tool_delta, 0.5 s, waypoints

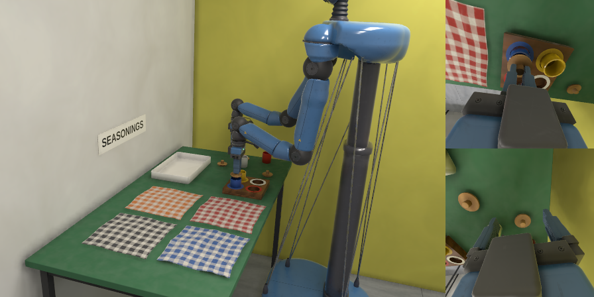R 104 714 2281, 0 100 0, 29 0 96, 94. L 96 703 1810, 0 100 0, 29 0 96, 16. Base. Camera 1614, 1 31 95, 100 -4 0

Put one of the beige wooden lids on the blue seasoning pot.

R500500500 L501500515501501500493
